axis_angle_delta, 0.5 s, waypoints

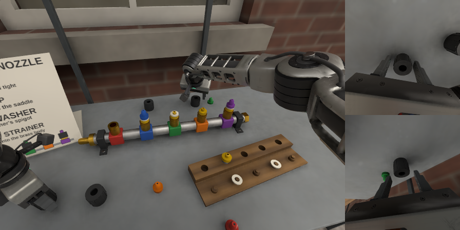R 687 -157 873, 48 -22 -85, 41 91 0, 60. L 302 304 841, 0 0 -100, -59 -81 0, 60. Base. Camera 124 -7 1246, 76 -6 -65, -8 -100 0

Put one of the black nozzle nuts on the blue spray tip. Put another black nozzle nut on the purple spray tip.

right position: 0.0 0.0 -3.2
base: 0.0 0.0 0.0
